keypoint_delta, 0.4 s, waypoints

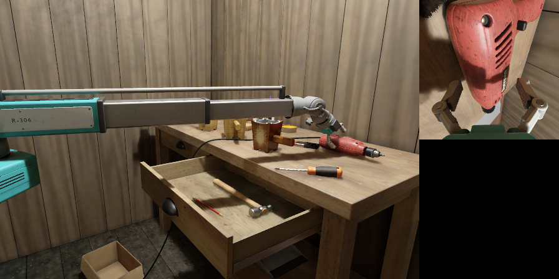R 513 272 1039, 68 71 20, 60 -69 40, 70. Camera 488, 0 25 97, 100 0 0

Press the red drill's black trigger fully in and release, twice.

R519506505478509491488523498
